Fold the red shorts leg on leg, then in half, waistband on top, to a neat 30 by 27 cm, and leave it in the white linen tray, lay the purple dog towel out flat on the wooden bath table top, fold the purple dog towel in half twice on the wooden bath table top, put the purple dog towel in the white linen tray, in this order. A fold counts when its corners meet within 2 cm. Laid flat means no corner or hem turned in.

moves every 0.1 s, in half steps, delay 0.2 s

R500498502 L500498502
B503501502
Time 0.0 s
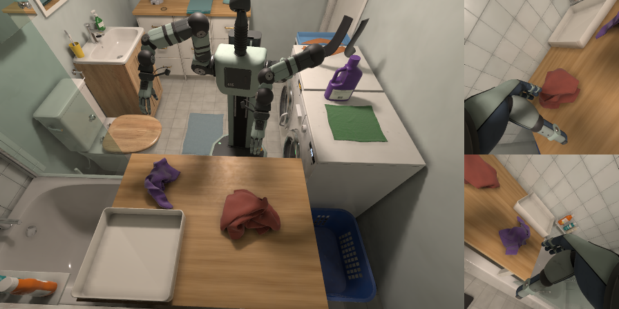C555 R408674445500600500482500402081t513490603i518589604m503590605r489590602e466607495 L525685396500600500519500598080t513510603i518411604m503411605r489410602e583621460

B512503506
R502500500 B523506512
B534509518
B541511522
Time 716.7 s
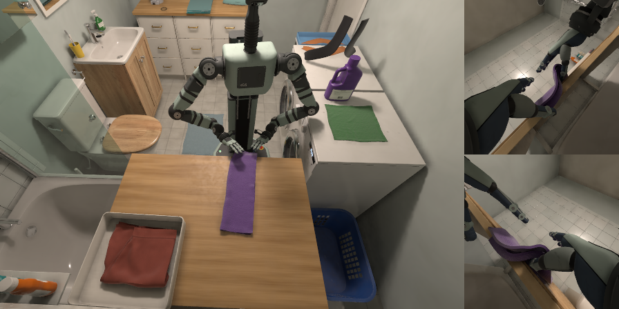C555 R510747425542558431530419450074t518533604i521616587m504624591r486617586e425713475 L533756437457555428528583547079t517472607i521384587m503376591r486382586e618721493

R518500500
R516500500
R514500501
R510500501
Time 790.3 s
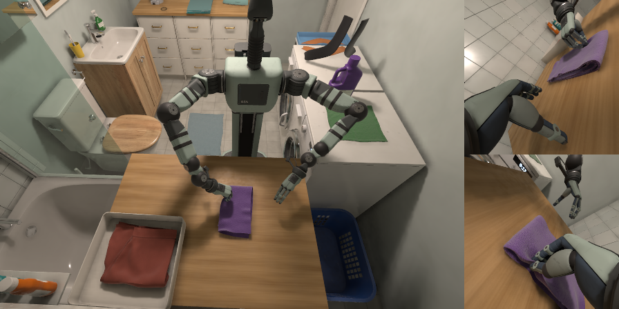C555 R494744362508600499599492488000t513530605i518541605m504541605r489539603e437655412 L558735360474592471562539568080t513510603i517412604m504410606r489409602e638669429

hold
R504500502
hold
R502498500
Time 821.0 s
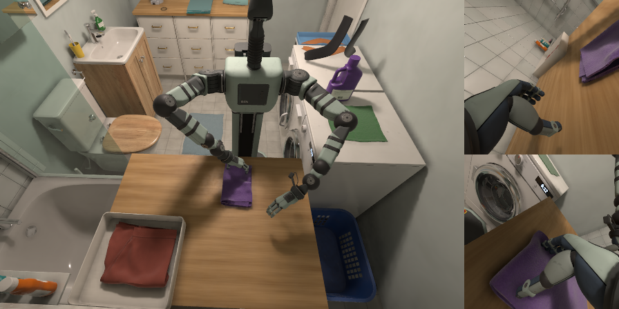C555 R508745402500600499600500493081t512490603i518588605m503589605r490590602e434647415 L548733341467592480579539547057t513496604i517425605m503425605r489426602e621668413

R495500518i500503499
R496500514t501500500i500502499
R498502510500498500500
hold
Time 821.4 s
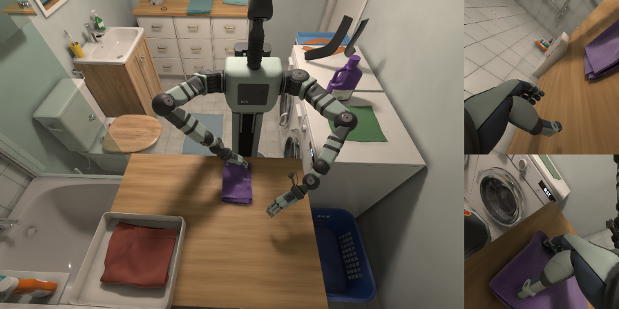C555 R507744405499600500600501495081t512489603i518590604m503590605r490590602e434646416 L548733341467592480579539547057t513496604i518425605m503425605r489426602e621668413

hold
Rt501501500i500502499
Rt502502500 Lt500497500i500501500m500502500r500502500
Rm501499501 L496498506500504500500t500494500i500505500m500505500r500506500
Rt501502501 L492498510502506498500t500490500i500508500m500508500r500509500
L484498512502510494500t500489500i500510500m500510500r500511500
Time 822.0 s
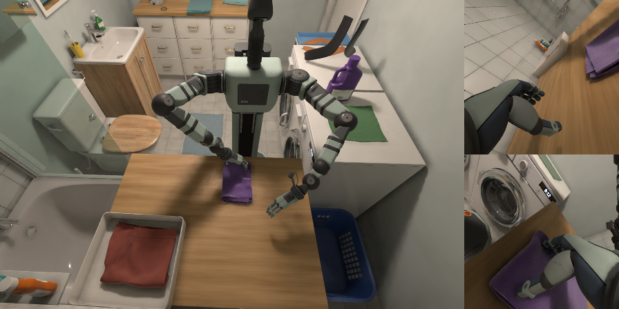C555 R507745406500600500600500495081t513490603i518589604m503589605r490590602e433647416 L548733341467592480579539547055t513494604i517426605m503426605r489426602e621668413

Rt501503501 L478500517504514492500t500496500i500511500m500510500r500505500
L477500519504516490500t500497500i500505500m500505500r500505500
Ri500503498 L473500521504518488500t500497500i500504500m500504500r500503500
Rt500502500i500503498 L471500523504520488500r500503500e469488481
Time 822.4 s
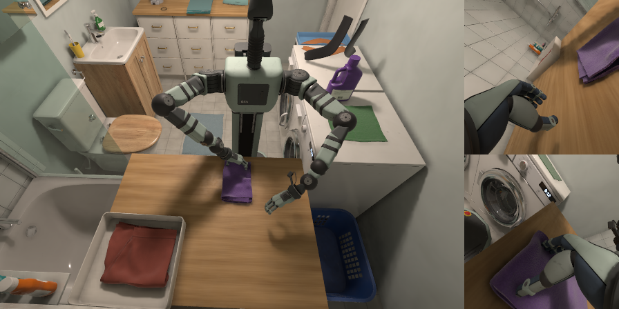C555 R507745406500600500600500495081t514492604i518588604m503589606r490590602e433647416 L543733344470594486586533539034t513485604i517439606m503438605r489437602e618665411

Ri500503498 L471500521504520488500t500501500m499500500e467490481
Ri500503498 L469500521506520488500t500490498i500507498m500503499e463490479
Ri500504498m502499500 L467502521506520488500t499500500i500501500m500501500
Ri500504498 L467502521504520488500t500496500i500502500
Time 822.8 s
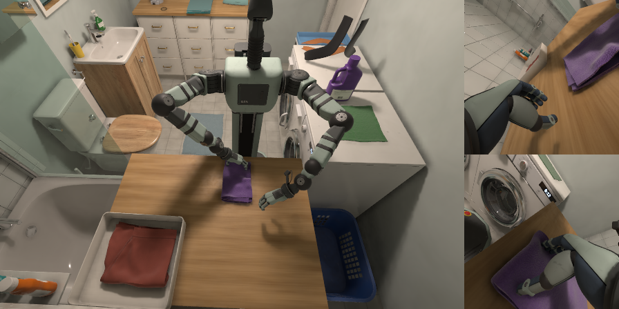C555 R507745406500600500600500495081t514493604i518588604m503589606r490590602e433647416 L537734349478597493594523526029t513482604i517441605m503440605r489440602e611662407

Rt499500500i500505498 L467504523502520488500t500503501i500497501m500499501
Rt499501499i500505497m501499500 L465506521502518488500i500498500
L465512521502518486500
L463516521500520486500
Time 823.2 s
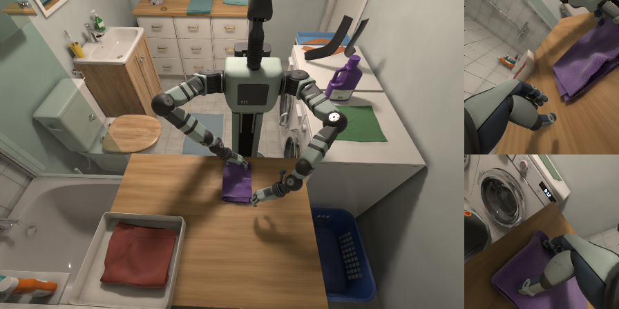C555 R507745406500600500600500495081t513493604i518590604m504590605r490590602e433647416 L531735352485599497598515514026t513480604i517442605m503440605r489440602e605660404

Rt500501500i501503498 L465518519500520488500
Ri501503498 L466518517500518490500
Ri501503498m500499500 L470516517500514490500
L478512513500510492500
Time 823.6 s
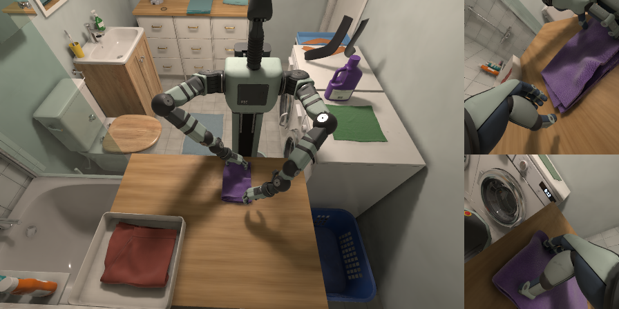C555 R507745406500600500600500495081t513494603i518591604m504590605r490590602e433647416 L522739357495600499600505497028t513481604i517441605m503440606r489440602e591659401

L486508508500508494500
L494504506
L498500504
Rm500498501
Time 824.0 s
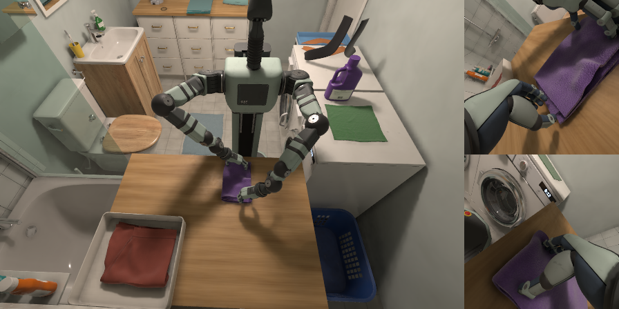C555 R507745406500600500600500495081t513494603i518591604m504590605r490590602e433647416 L518741358500600500600500491028t513481604i517441605m503440606r489440602e585659400

Ri500503498
Ri500503498
Rt501500500i501504498
R500500504500500502500
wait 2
R500502502
